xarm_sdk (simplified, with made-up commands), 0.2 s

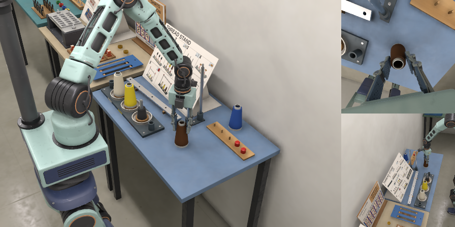R 468 64 93, 0 0 -100, 68 -73 0, 43. Base. Camera -187 -1024 1151, 38 69 -62, 87 -49 0
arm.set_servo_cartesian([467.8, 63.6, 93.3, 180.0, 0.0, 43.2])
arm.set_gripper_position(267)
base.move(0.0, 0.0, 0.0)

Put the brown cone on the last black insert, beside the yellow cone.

arm.set_servo_cartesian([465.7, 70.6, 113.4, 179.9, 0.0, 43.2])
arm.set_gripper_position(208)
base.move(0.0, -0.1, 0.0)
